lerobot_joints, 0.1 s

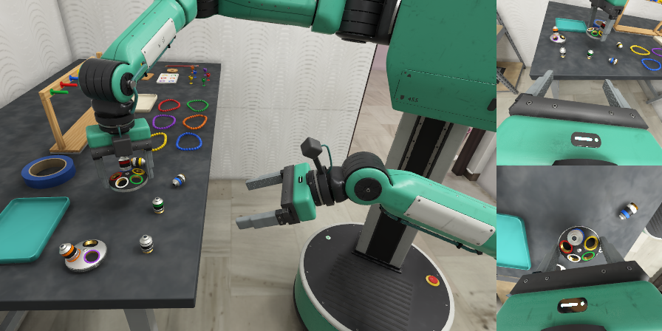R joints 104 68 -122 84 -83 71 137, 588 -557 77, 1 -1 -100, -83 56 -1, 79. L joints 45 1 -68 91 -145 40 9, 539 -288 97, 33 -85 -41, -93 -36 0, 100. Torso joints 616. Camera 924 -87 471, -73 -39 -56, -50 87 4
{"right_j1.pos": 103.7, "right_j2.pos": 67.6, "right_j3.pos": -122.2, "right_j4.pos": 83.6, "right_j5.pos": -83.1, "right_j6.pos": 70.8, "right_j7.pos": 137.4, "right_grip.pos": 72, "left_j1.pos": 44.9, "left_j2.pos": 0.5, "left_j3.pos": -68.2, "left_j4.pos": 91.1, "left_j5.pos": -145.4, "left_j6.pos": 39.9, "left_j7.pos": 8.8, "left_grip.pos": 91, "t1.pos": 615.9}

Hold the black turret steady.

{"right_j1.pos": 105.1, "right_j2.pos": 65.0, "right_j3.pos": -123.4, "right_j4.pos": 89.3, "right_j5.pos": -83.8, "right_j6.pos": 70.2, "right_j7.pos": 122.6, "right_grip.pos": 64, "left_j1.pos": 45.0, "left_j2.pos": 0.5, "left_j3.pos": -68.1, "left_j4.pos": 91.2, "left_j5.pos": -145.4, "left_j6.pos": 40.1, "left_j7.pos": 8.9, "left_grip.pos": 91, "t1.pos": 614.3}
